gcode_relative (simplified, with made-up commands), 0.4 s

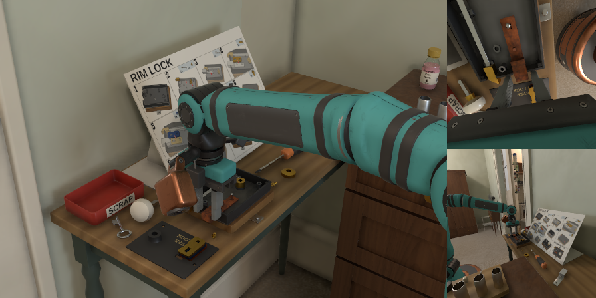R 661 156 53, 0 0 -100, -87 -50 0, 35. Base. Camera -200 497 725, 79 -35 -50, -40 -92 1

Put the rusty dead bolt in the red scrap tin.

G91 G1 X-0.1 Y0.5 Z-3.1
